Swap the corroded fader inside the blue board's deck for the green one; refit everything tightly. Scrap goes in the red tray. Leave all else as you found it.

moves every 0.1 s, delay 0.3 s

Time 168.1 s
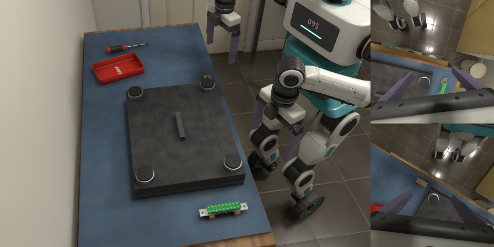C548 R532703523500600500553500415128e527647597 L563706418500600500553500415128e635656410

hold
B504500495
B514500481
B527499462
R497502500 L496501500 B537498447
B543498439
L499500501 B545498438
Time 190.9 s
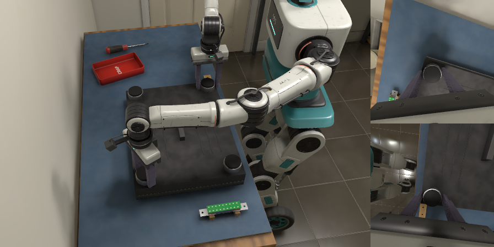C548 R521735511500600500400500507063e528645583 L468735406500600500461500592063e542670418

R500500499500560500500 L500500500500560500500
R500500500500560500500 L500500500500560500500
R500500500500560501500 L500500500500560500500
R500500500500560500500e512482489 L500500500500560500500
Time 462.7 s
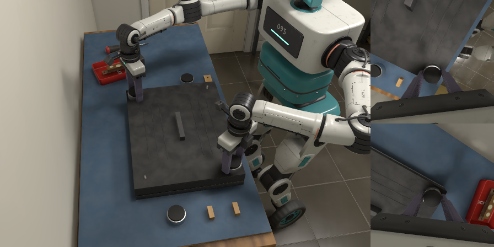C548 R452736500501600500467500594057e503678554 L537736418500600501582499557057e608667393

R498499499500553501500 L500500499500552501500e501498500
R498499499501552501500 L500500499500550501500
R501500499500486500500 L500500500500485500500
R501500499499465499500
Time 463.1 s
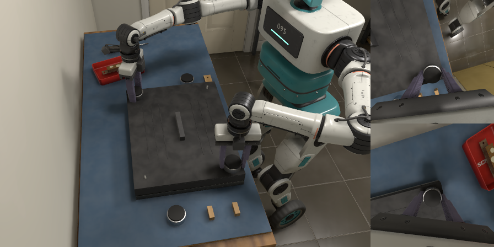C548 R452736500500600500541500591058e503679554 L537736418501600500598499483057e608667393

hold
R501500499
hold
L500500500500507500500
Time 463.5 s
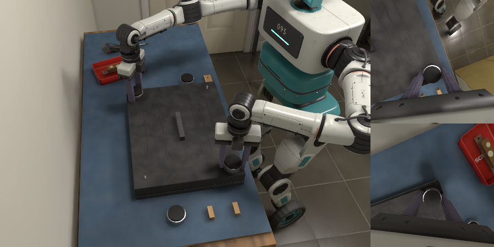C548 R452736500500600500530500595057e503678554 L537736418500600500600500495057e608667393

L500500500500527500500
L500500500500546500500
L500500500500554500500
R500500500500500500500 L500500500500484500500
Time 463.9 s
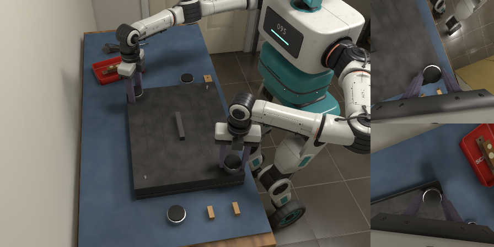C548 R452736500500600500530500595057e503678554 L537736418500600500598500479057e608667393

hold
hold
hold
hold
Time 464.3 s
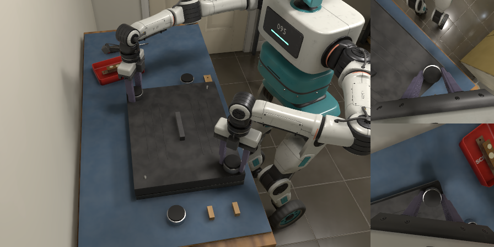C548 R452736499500600500530500595057e503678554 L537736418500600500595500470057e608668393

R500500500500510500500 L500500500500509500500
R500500500500518500500 L500500500500518500500
R500500500500515500500 L500500500500514500500
R500500500500508500500 L500500500500507500500
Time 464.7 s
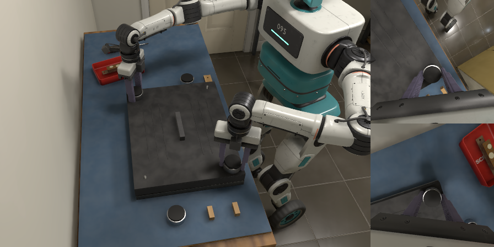C548 R452736499500600500535500594057e503678554 L537736418500600500596500471057e608668393

hold
hold
R499500500500503500523 L500500500500503500523
hold
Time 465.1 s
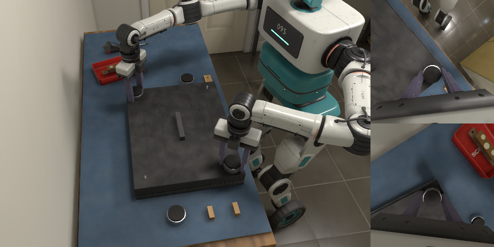C548 R452736499500600500545500589057e503679554 L537736418500600500592500461057e608668393

hold
hold
hold
hold
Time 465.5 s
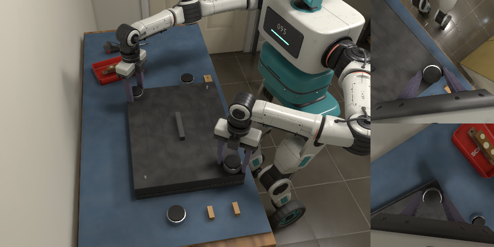C548 R452736500500600500546500589080e503679554 L537736418500600500592500460080e608668393

hold
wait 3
R501497500 L500497500
R501484500500499500500 L501484499500498500500e503490500
R502472500500494500504 L502471496500493500504
